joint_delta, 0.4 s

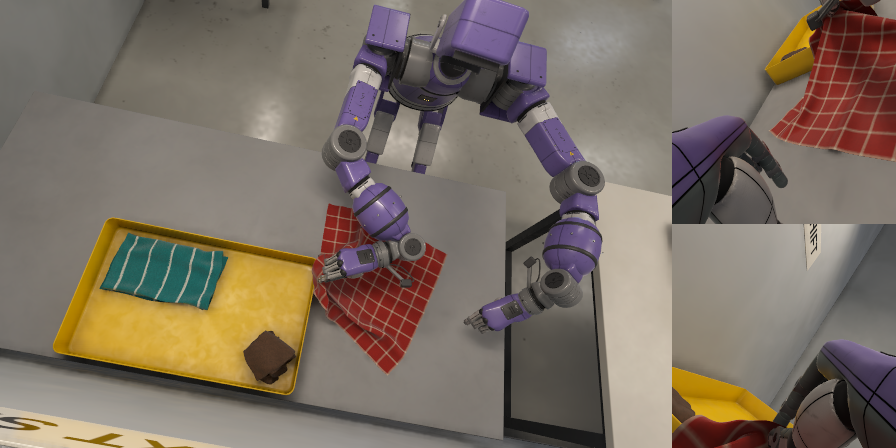R joints 124 12 -102 65 15 -114 106, 703 -203 933, 34 -67 -66, 30 -59 75, 0, tips 16 38 123, 17 53 124, 7 45 63, -10 43 56. L joints 124 40 -88 55 120 -57 -48, 699 209 880, 9 -11 -99, -59 80 -14, 25, tips 15 -19 125, 15 -75 125, 7 -44 75, -10 -40 66. Torso joints 290. Base. Camera 939 -240 1882, -38 4 -93, -20 97 12

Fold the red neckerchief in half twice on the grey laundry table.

R483459453420567504553500t503520492i504482491m500500500r500500500 L498500500499501501498499t500500500i500501500m500500500r500500500 T501 B500500500
